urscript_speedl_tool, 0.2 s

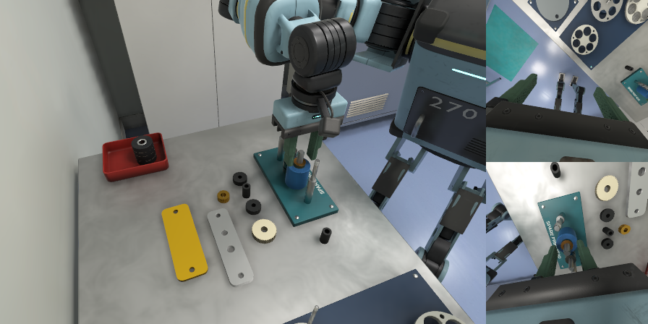R 111 401 419, 0 100 0, -94 0 -35, 38. L 366 275 159, 0 100 0, -78 0 63, 110. Base. Camera 491, 0 71 71, 100 -1 0

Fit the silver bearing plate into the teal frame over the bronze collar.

speedl(in_tool([0.003, 0.010, -0.115, 0.00, 0.00, 0.00]), a=5) # right
rq_move(130) # right
speedl(in_tool([0.000, 0.000, 0.000, 0.00, 0.00, 0.00]), a=5) # left
rq_move(0) # left
set_base([0.000, 0.000, 0.00])
